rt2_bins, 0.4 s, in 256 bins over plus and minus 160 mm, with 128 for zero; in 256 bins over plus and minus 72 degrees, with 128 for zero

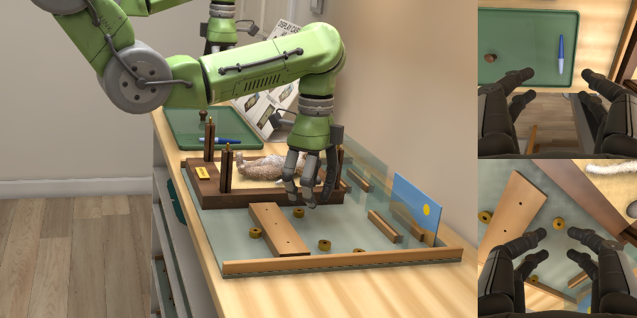R 516 -148 57, 3 -5 -100, 77 64 -1, 28, tips 18 -22 146, 18 22 147, -18 22 146, -18 -22 147. L 439 300 160, -1 -1 -100, 0 -100 1, 65, tips 19 41 147, 18 -40 147, -18 -40 147, -18 40 147. Base. Camera 145 -1015 455, 25 91 -34, 97 -24 7

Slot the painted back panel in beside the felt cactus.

0 128 129 103 128 128 128 199 128 128 128 128 128 128 128 128 128 128 128 128 128 128 128 128 128 128 124 128 128 128 128 128 128 128 128 128 128 128 128 128 128 128
